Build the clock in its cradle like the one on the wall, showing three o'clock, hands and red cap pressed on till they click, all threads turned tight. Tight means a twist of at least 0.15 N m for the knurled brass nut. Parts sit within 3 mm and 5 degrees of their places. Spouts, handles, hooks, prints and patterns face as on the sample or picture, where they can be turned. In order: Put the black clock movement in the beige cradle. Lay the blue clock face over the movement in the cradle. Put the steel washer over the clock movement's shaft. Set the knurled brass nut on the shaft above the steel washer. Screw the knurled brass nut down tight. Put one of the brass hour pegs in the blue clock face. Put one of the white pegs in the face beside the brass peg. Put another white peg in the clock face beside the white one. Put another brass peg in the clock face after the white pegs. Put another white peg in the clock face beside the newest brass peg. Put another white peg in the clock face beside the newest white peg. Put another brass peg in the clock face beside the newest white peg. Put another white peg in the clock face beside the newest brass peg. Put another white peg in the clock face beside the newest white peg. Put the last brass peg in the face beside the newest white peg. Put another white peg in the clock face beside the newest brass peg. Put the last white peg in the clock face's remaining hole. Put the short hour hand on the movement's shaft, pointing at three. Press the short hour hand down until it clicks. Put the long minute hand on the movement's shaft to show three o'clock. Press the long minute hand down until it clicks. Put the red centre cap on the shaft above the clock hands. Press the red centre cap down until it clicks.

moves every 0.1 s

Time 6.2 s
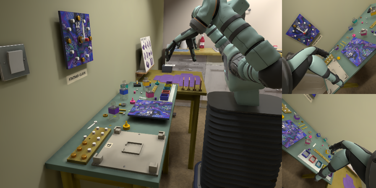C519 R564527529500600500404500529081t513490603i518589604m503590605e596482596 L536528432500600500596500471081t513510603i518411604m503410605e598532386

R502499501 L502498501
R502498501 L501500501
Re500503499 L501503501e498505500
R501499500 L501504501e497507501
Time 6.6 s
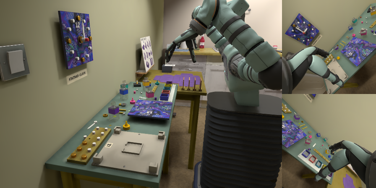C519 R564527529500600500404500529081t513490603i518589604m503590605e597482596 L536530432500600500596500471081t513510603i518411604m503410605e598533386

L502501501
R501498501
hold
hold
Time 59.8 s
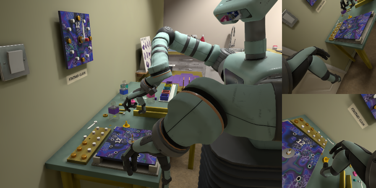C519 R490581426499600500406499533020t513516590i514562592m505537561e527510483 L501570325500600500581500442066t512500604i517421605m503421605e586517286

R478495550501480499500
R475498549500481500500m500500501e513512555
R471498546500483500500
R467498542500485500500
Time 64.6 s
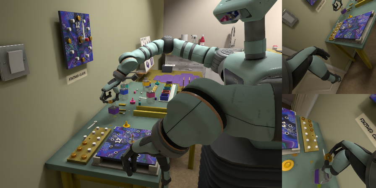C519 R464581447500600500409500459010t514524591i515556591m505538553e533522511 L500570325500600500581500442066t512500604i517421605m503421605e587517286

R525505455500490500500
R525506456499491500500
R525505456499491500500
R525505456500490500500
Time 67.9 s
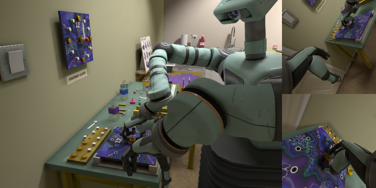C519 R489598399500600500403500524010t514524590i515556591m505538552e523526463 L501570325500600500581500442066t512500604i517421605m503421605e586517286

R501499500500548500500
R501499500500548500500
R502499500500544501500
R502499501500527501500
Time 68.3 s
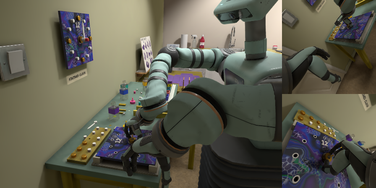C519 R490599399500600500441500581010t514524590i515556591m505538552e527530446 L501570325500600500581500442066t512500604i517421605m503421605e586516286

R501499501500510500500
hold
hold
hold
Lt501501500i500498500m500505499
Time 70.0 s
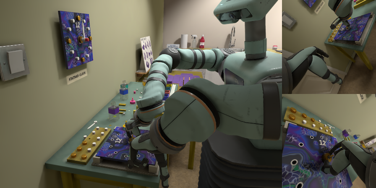C519 R490598399500600500448500586012t514523590i515557592m505538552e528530444 L499571330500600500579501439052t513505604i512418605m505463563e584517286

R503484506499498502500t500497500i500502500 L495507542501507501500t500474501i501525501m500500498
R507480520498491502500t499497500m500500502 L494509548501508501500t500497500i500502500m500500499
R513480536498484503500i499502500m500499505 L493509551501509501500t501485501i501516499m500500499
R516482546498480503500m500498506e492480563 L493508552501509501500t500512498i500487498m500500501
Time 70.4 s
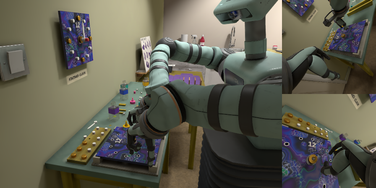C519 R493590409496600497434499575016t514520590i514559592m505537555e525521458 L496576351499600502571502430031t513491606i513432606m505463561e570518287

R517484549497479503500m500499506 L493508551501509502500t500509498i500490498e457505512
R518485550497478502500m500500505 L493509551502509502500
R518485550497478502500 L493509550502509501500
R518485549497478502500m500500502 L493509549501509501500
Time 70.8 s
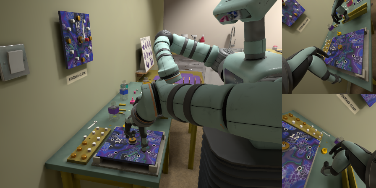C519 R500584431493599490413499550016t513519590i514560591m505536561e527514489 L492581373498600504560504420047t513502604i513420604m505463562e551521293

R517485549497478501500 L493509550501509502500
R517485551496478500500m500500501 L493509550502509502500
R518486551496478501500 L493510549502509501500
R518486550496477501500 L494515544501508501500
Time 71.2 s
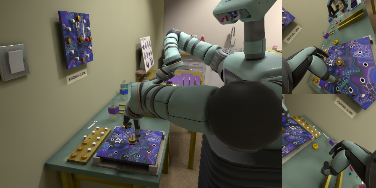C519 R508578452496598482402499518016t513519590i514560591m505536562e545513522 L488586395497600506549507413048t513502604i513419604m505463562e533526306

R517486549496478500500 L496519536501506502500
R516486547496479499500 L498519521502504501500
R515486543496480499500 L500516506e493509508
R511488532497485500500 L501509499501500501500
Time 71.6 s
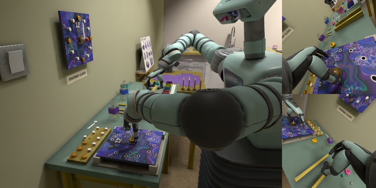C519 R514573472503597476401500487016t513519590i514560591m505536562e578516543 L487594403497600508544508411048t513502604i513419604m505463562e525532313

R507492521498490500500
R503496510 L500500498
hold
hold
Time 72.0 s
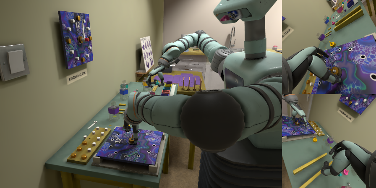C519 R515571476505597475402500480016t513519590i514560591m505536562e587516545 L487594403496600508544509411048t513502604i513419604m505463562e525532313

R501499499500500500500
hold
R501498500
hold
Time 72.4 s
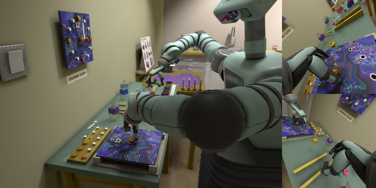C519 R515571476505597475402500480016t513519590i514560591m505536562e587516545 L487594403496600508544509411048t513502604i513419604m505463562e525532313

hold
hold
R501499499 L501499499
R501499498
L501499499
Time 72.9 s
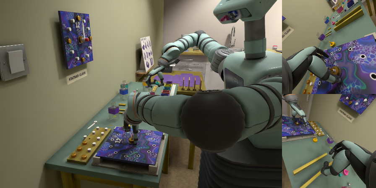C519 R515572476505597475402500480016t513519590i514560591m505536562e586516545 L487594403496600508544509411048t513502604i513419604m505463562e525532313

hold
hold
L499499504
L498499509
L496499507
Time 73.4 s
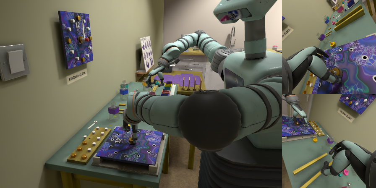C519 R515572475505597475402500480016t513519590i514560591m505536562e586516545 L486595405496600508544509411049t513503604i513419604m505463562e524532315

L494498502
L491498501t499497500
L489499503
L488499508t497495500
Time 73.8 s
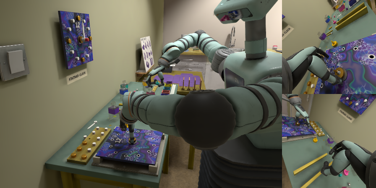C519 R515571475505597475402500480016t513519590i514560591m505536562e586516545 L483595405496600508545509411051t513505603i513419604m505463562e523533316

L489499514t499494500
L497498520
L508498521t501499500
L518498510t501501500
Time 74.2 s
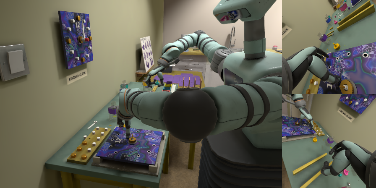C519 R515572476505597475402500480016t513519590i514560591m505536562e586516545 L481595413496600508545509411046t512500603i513419604m505463562e519534323

L523498497t501502500
L517498487
L507499483
L500499484
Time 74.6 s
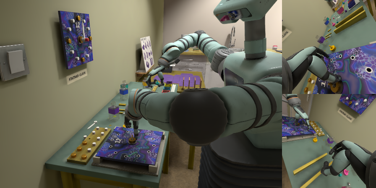C519 R515571476505597475402500480016t513519590i514560591m505536562e586516545 L487594410496600508545509411045t515499604i513419604m505463562e522533318

L496500487t497504500
L493500490
L491499493t492504499
L489499497
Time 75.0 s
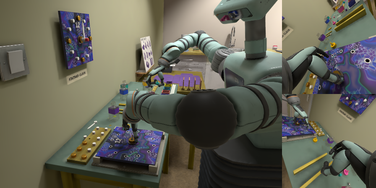C519 R516571476505597475402500480016t513519590i514560591m505536562e586516545 L485594405496600508545509411052t519506603i513419604m505463562e523533316

L488499501t490497500
L487499507t490494500
L489498513t494494500
L497498520t499496500
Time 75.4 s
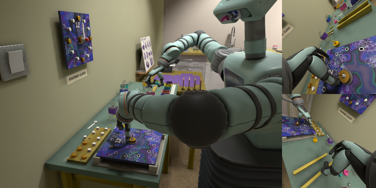C519 R515572475505597475402500480016t513519590i514560591m505536562e586516545 L480595408496600508544509411049t508503603i513419604m505463562e521534319

L507498521t503499501e491498517
L518498510t505500501
L523498497
L517499487
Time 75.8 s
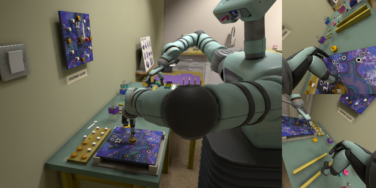C519 R515572476505597475402500480016t513519590i514560591m505536562e586516545 L486594413496600508545509411048t512502604i513419604m505463562e520532321

L507499483
L500499484
L496499487t497503499
L493500490t495504499
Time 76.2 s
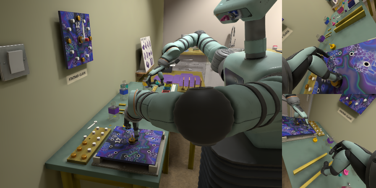C519 R515572476505597475402500480016t513519590i514560591m505536562e586516545 L487594407496600508545509411045t519499604i513419604m505463562e523532316

L491500493t492505499
L489499496t490503499
L488499500t489499500
L487499507t488496500
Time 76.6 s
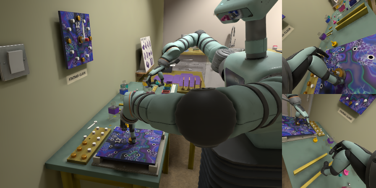C519 R515571475505597475402500480016t513519590i514560591m505536562e586516545 L483595405496600508545509411054t515508603i513419604m505463562e523532316

L488499513t491494500
L497498520t496495500
L507498522t502498500
L517498511t505499501
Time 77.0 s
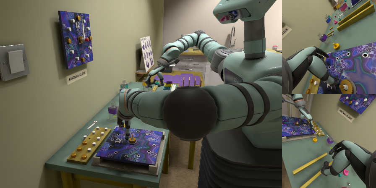C519 R515572476505597475402500480016t513519590i514560591m505536562e586516545 L481595413496600508545509411048t507502603i513419604m505463562e519533323

L523498497
L517498487t504500501e507495488
L507499482
L500500484
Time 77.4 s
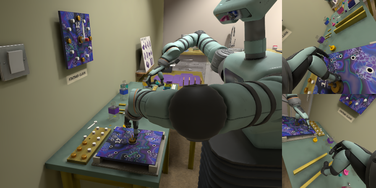C519 R515572476505597475402500480016t513519590i514560591m505536562e586516545 L487594410496600508545509411044t515498605i513419604m505463562e522531318

L497500487t497505499
L493499490t495506498
L491499492t492506498
L489499496t490504499
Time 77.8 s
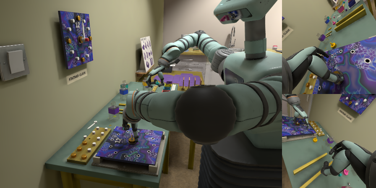C519 R516571476505597475402500480016t513519590i514560591m505536562e586516545 L486594406496600508545509411051t520505603i513419604m505463562e523531316

L488499501t488500500
L487499507t488496500
L488499513t492494500
L496498519t498495500
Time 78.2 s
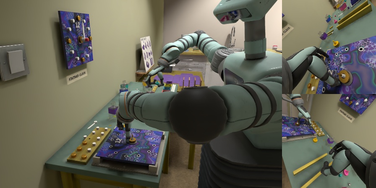C519 R515572475505597475402500480016t513519590i514560591m505536562e586516545 L480595408496600508545509411051t508505602i513419604m505463562e521532320

L507497521t504497501
L518498511t505499501
L523498497t505500501
L516498487
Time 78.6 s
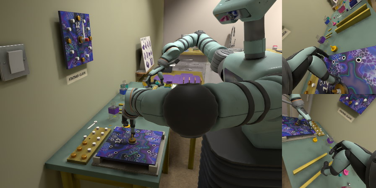C519 R515572476505597475402500480016t513519590i514560591m505536562e586516545 L486595413496600508545509411048t511502603i513419604m505463562e520532321

L507499482
L501500484
L497500487t497505499
L495500490t495506499
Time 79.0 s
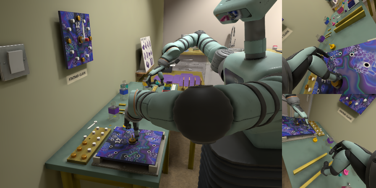C519 R515572476505597475402500480016t513519590i514560591m505536562e586516545 L487594407496600508545509411045t518499604i513419604m505463562e523531316

L496500491t493506499
L499499490t491503499
L503499489t491500499e505495494
L504499493t496498500e503496497
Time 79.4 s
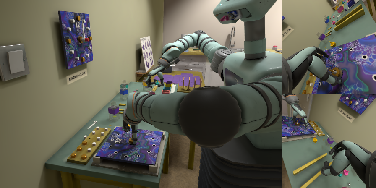C519 R515572475505597475402500480016t513519590i514560591m505536562e586516545 L487595403496600508545509411051t511505603i513419604m505463562e525530314

Lt501498501
Lt503498501
hold
hold
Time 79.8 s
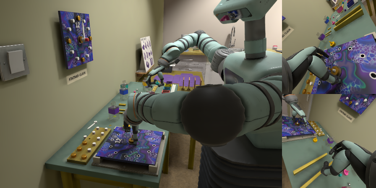C519 R515572476505597475402500480016t513519590i514560591m505536562e586516545 L487595403496600508545509411049t512502604i513419604m505463562e525530314

L499498505
L498498509
L496498507
L494498502t500499500
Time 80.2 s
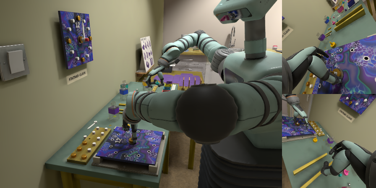C519 R515572475505597475402500480016t513519590i514560591m505536562e586516545 L486595405496600508545509411051t514505603i513419604m505463562e523530316

L491499501
L489499503t498496500
L488499508t497494500
L489499514500500500500
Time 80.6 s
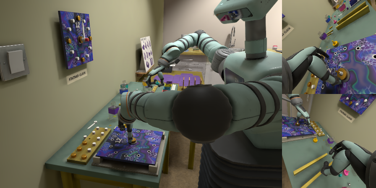C519 R515571475505597475402500480016t513519590i514560591m505536562e586516545 L481595406496600508544509411050t511504603i513419604m505463562e522531318

L498498520t501495500
L508498521t501499500
L518498510t501501500
L523498497
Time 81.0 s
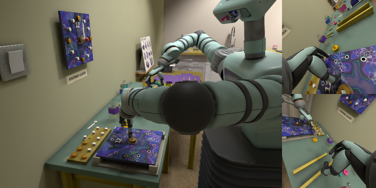C519 R515572476505597475402500480016t513519590i514560591m505536562e586516545 L483595414496600508545508411046t513500603i513419604m505463562e519531323

L516498487t500502500
L506499482
L500499484
L497500488
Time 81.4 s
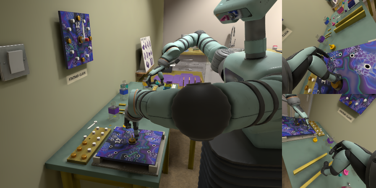C519 R515572476505597475402500480016t513519590i514560591m505536562e586516545 L487594408496600508545509411045t517499604i513419604m505463562e522530317

L494500491t495504500
L491499493t492504500
L489499496t490503500
L487499500t489499500
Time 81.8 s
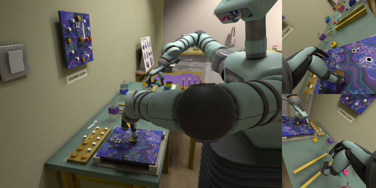C519 R516571476505597475402500480016t513519590i514560591m505536562e586516545 L484594405496600508545509411054t519508603i513419604m505463562e523530317

L487499507t488495500
L488499513t491493500e491500515
L497498520t496494500
L507497522t503498500
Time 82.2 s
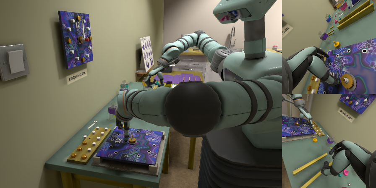C519 R515572476505597475402500480016t513519590i514560591m505536562e586516545 L480595411497600508545509411048t507502603i513419604m505463562e519530322

L518498510t506500500
L523499497
L517499487
L507499482
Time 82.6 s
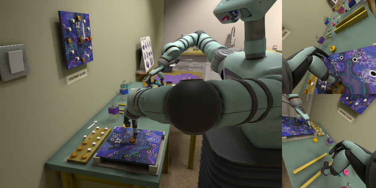C519 R515572476505597475402500480016t513519590i514560591m505536562e586516545 L487594411496600508545509411046t513500603i513419604m505463562e521530320

L500499484t500502500
L496500487t497504500
L493500490
L491500493t492505500
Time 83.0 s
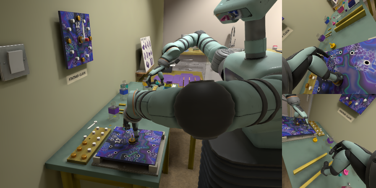C519 R516572476505597475402500480016t513519590i514560591m505536562e586516545 L486594406496600508545509411048t521502604i513419604m505463562e523529317

L489500496
L488499500t489499500
L487499507t489495500
L488499513t491492500
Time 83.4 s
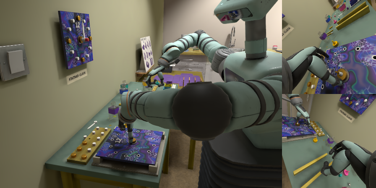C519 R515572475505597475402500480016t513519590i514560591m505536562e586516545 L481595406497600508545509411054t511508603i513419604m505463562e522530319

L497498520t496493500
L507498521t502497500
L517498510t505500501e497496507
L523498497
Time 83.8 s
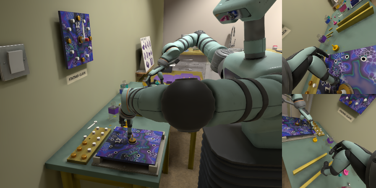C519 R515572476505597475402500480016t513519590i514560591m505536562e586516545 L483595414496600508545508411048t510502603i513419604m505463562e519530324

L517498487
L507499482t502500500
L500500484
L496500487t498504499
